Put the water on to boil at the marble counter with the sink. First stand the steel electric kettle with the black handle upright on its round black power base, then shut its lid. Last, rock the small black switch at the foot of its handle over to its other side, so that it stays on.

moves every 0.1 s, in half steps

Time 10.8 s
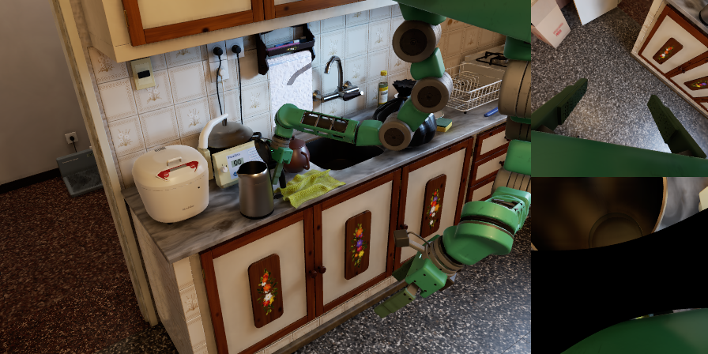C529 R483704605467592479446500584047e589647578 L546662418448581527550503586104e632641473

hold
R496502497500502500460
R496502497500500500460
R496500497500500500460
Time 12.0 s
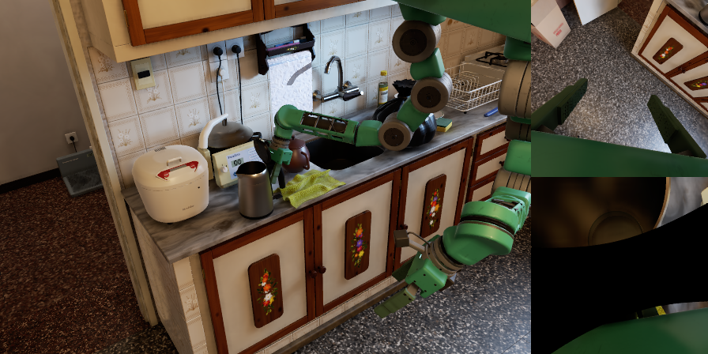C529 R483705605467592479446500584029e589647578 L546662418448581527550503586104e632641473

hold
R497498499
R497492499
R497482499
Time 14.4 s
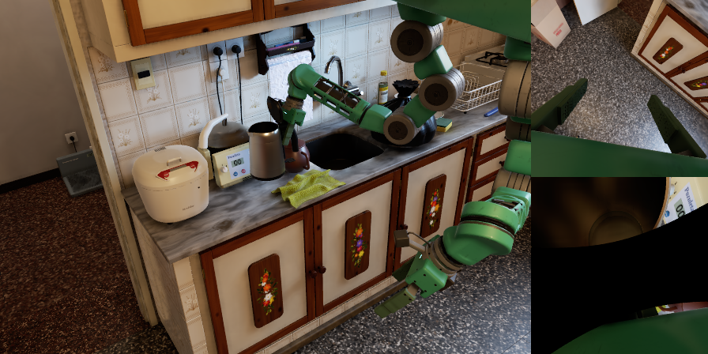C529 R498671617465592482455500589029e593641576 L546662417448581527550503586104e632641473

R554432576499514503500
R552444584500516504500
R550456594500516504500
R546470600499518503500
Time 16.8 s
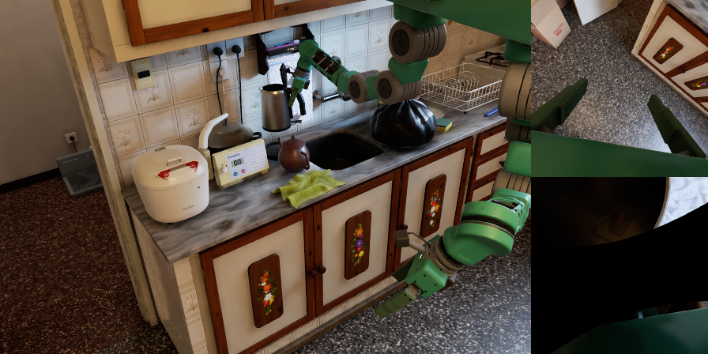C529 R507672710462592504513501599029e572624623 L546662417448581527550503586104e631642473

hold
hold
R497492504503500505500
hold
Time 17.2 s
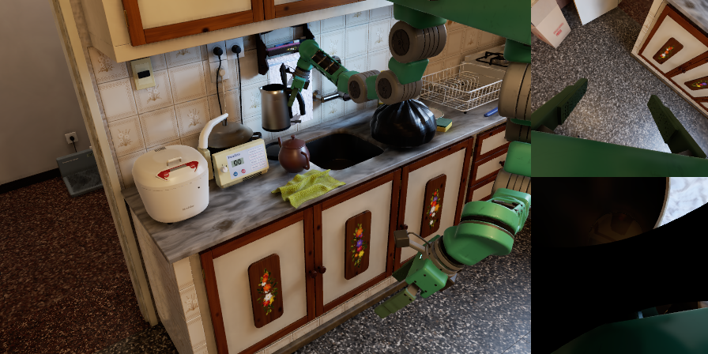C529 R507672710462592504513501599029e572625623 L546662417448581527550503586104e631642473

R497498504e501492497 Le502488504
R495508507e500488500
R493526508e498496501
R496548506e500512500
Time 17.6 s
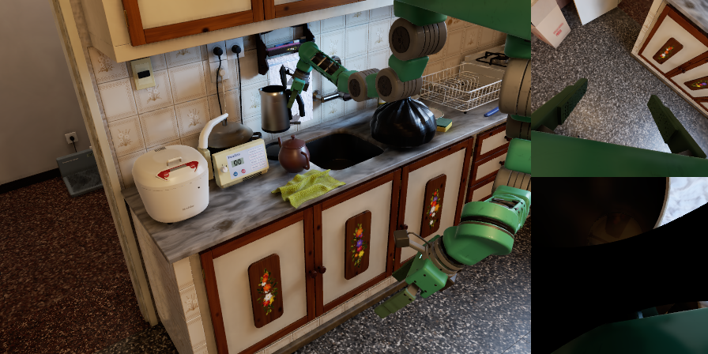C529 R506675711461592505513500599029e572623623 L546662417448581527550503586104e632640473

R499558503e500518500 Le499502498
R500558500
R499552498
R499550494
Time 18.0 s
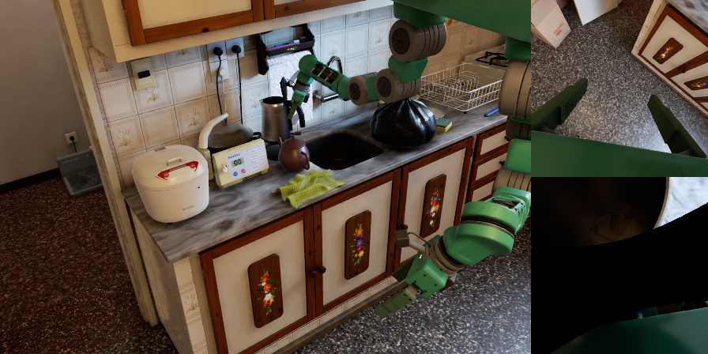C529 R506688711462592505513500599029e572626623 L546662417448581527550503586104e632641473

R499546494
R498540496
R498528501
R497516504
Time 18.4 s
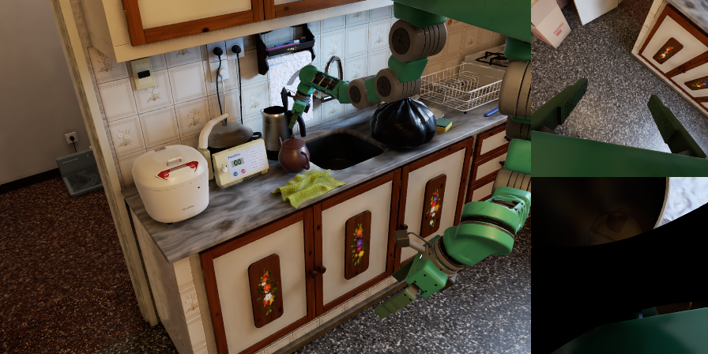C529 R507698709462592505513500599029e572628622 L546662417448581527550503586104e632641473

R497508504
R497504504
R497502504
R499500503
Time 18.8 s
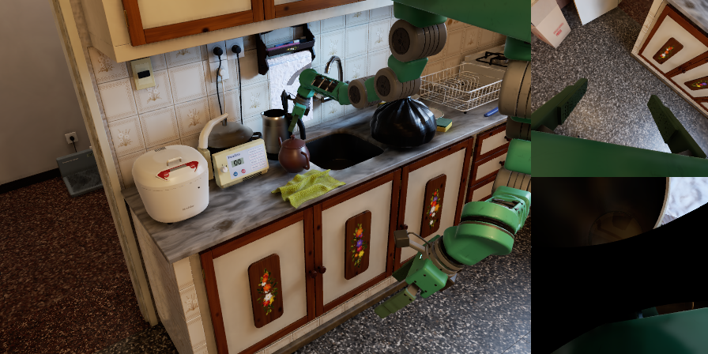C529 R506701709461592505513500599029e572629623 L546662417448581527550503586104e632641473

R499498503
hold
hold
R501492502500500504500
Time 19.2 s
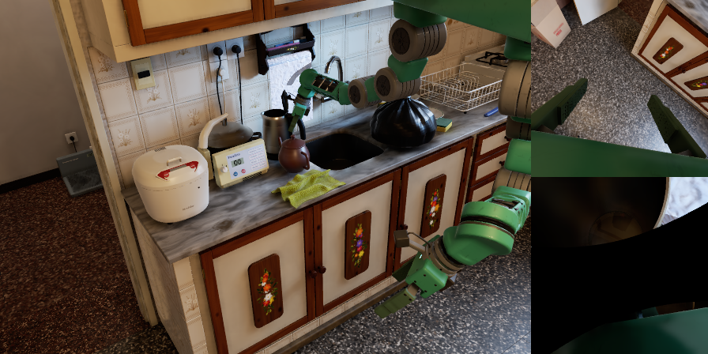C529 R506701710461592505513500599029e572629623 L546662417448581527550503586104e632641473

hold
hold
hold
R495498503500500500518
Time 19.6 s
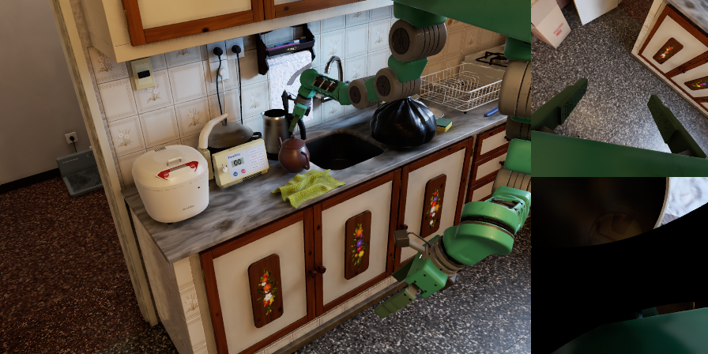C529 R507701709461592505513501599029e573629623 L546662417448581527550503586104e632641473

hold
hold
R498500501
hold
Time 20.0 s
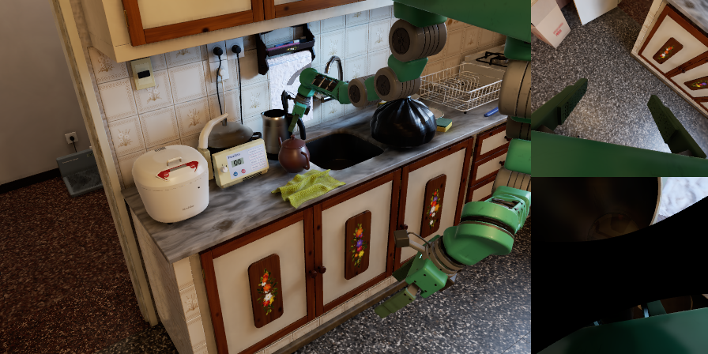C529 R507700710461592505513500599042e572628623 L546662418448581527550503586104e632640473

hold
hold
R503502492
R509494491499502498500
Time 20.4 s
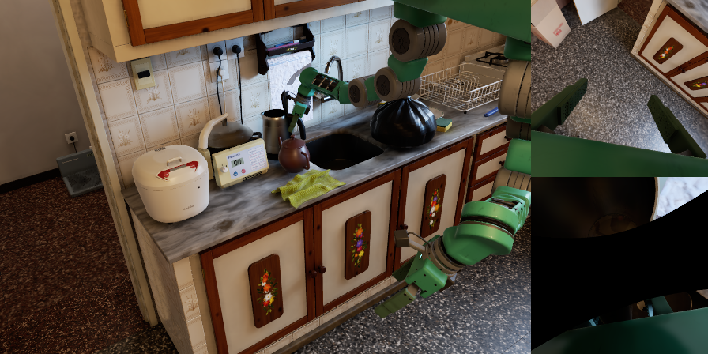C529 R506700710461592505513500599047e573628623 L546662418448581527550503586104e632641473

R522478491
R532458493
R537438493
R537424493
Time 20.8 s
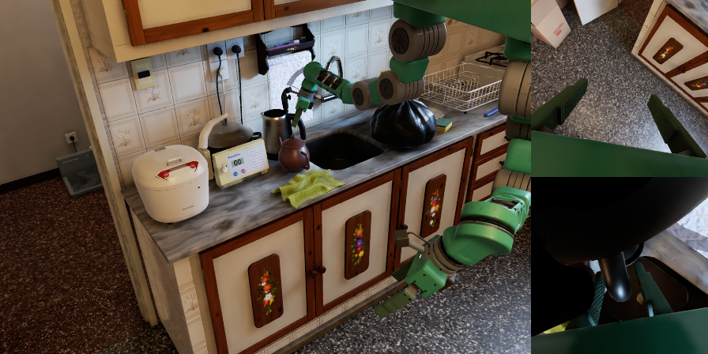C529 R512692709461592506514500599047e576630619 L546662417448581527550503586104e632641473

R527416496
R513414498
R494418501499500498500
R479422503
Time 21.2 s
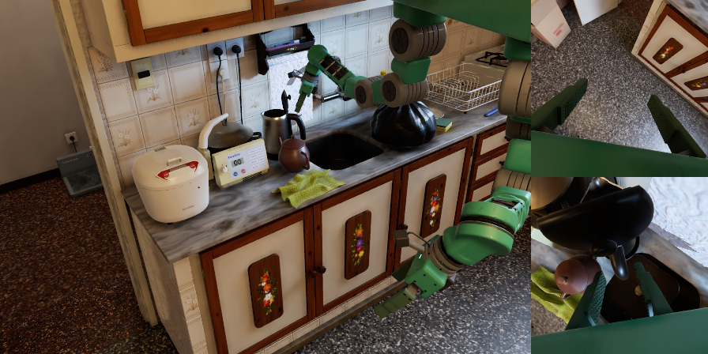C529 R515675708462592506514500599047e577627619 L546662418448581527550503586104e632641473

R464440504
R454458507499498498500
R447484506
R444500507
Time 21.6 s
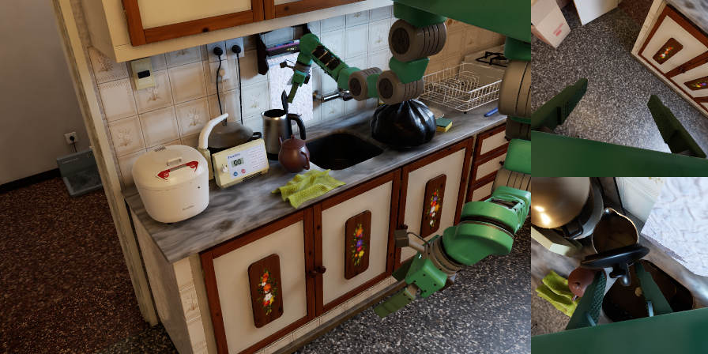C529 R506666710463593505513500599047e572621623 L546662418448581527550503586104e632641473

R443516505
R444522507
R448526507
R451530508
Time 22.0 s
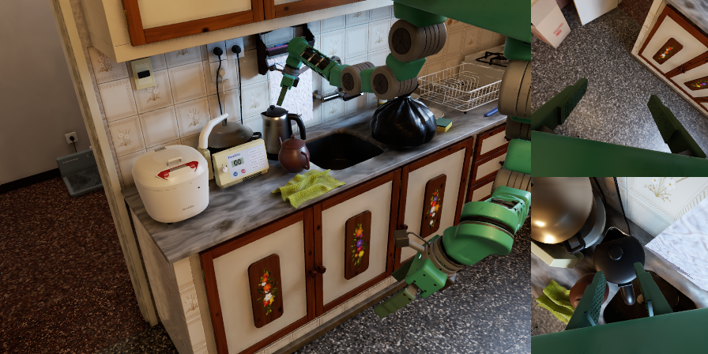C529 R495670711463593505513500599047e566617626 L546662417448581527550503586104e632641473

R458532505
R469530504
R481528502
R492528502
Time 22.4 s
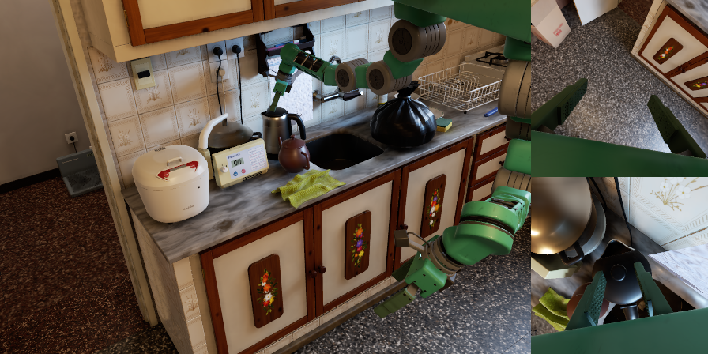C529 R488676712463593505513500599047e562615629 L546662417448581527550503586104e632641473

R500530500
R504534498
R505540497
R508546494
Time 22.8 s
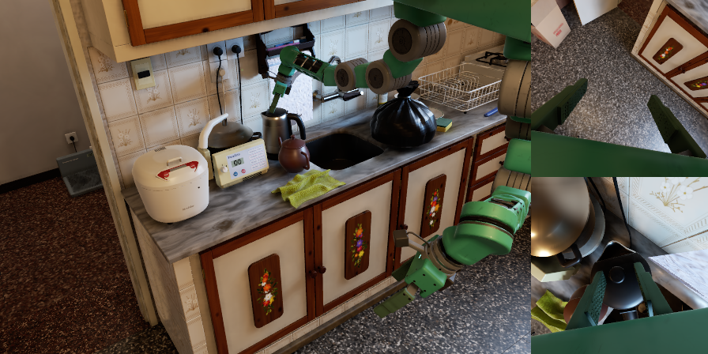C529 R488677713462592505513500599047e562615629 L546662418448581527550503586104e632640473

R510550493
hold
hold
R506540490500502496500
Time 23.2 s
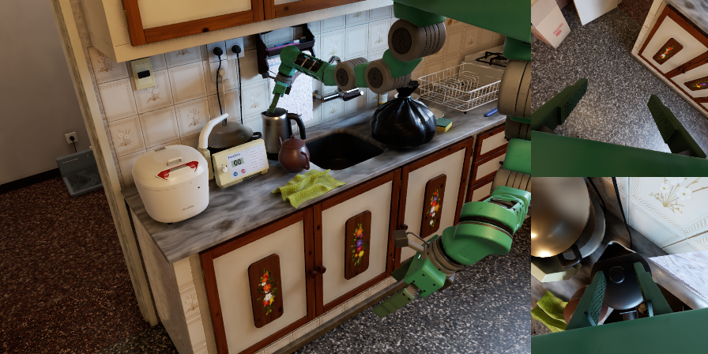C529 R488677713461592505513500599047e562615629 L546662418448581527550503586104e632640473

R505526491
R499506494
R497482495502500499540
R509452496503500501540
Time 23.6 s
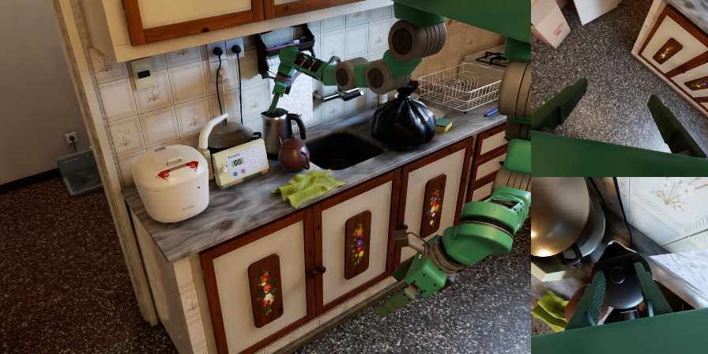C529 R488676712463593505513500599047e562615629 L546662418448581527550503586104e632641473

R527430496504502503540
R556448491507508505540e543546461
R578478482511514510540e562576439
R596504474515518513540e574590420
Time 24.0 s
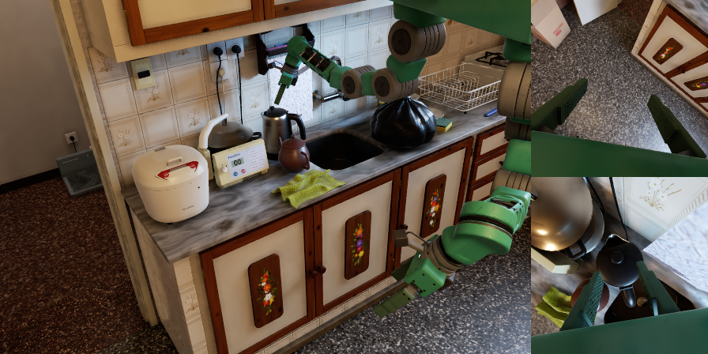C529 R497666710460591511518496598059e569623622 L546662418448581527550503586104e632641473

R606506475518518514540e576582410 Le500498500
R607508477519520515500
R607510477521520516500
R597526480521522516500
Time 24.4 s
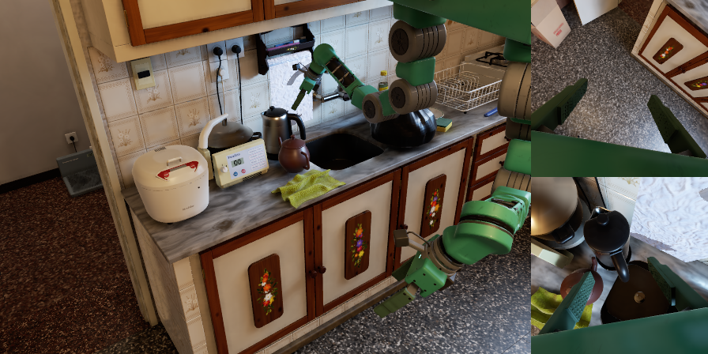C529 R518667706453583529532486594095e584638603 L546662418448581527550503586104e632641473

R582540485522524518500
R556556495523526520500
R533568504525526519500
R513580509525524519500
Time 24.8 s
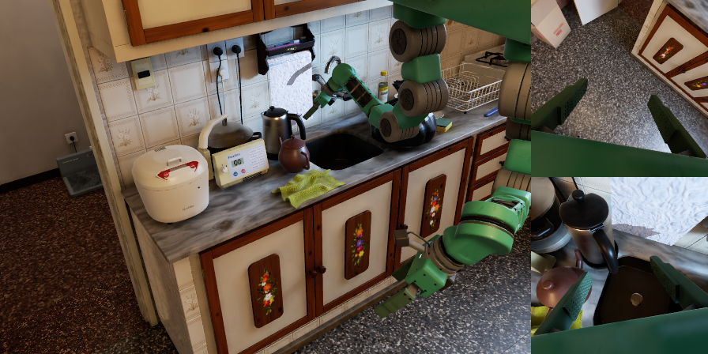C529 R530677704450571550550477584099e593646584 L546662417448581527550503586104e632641473

R503586512525524519500
R498584514523522516500
R494578516520518513500
R488570521513512509500
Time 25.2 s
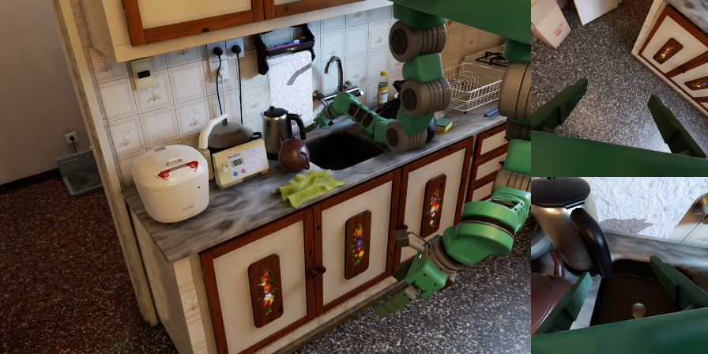C529 R530693707451557567564471571099e595650577 L546662417448581527550503586104e632641473

R485566525507508505500
R481554529
R480546527
R478532528
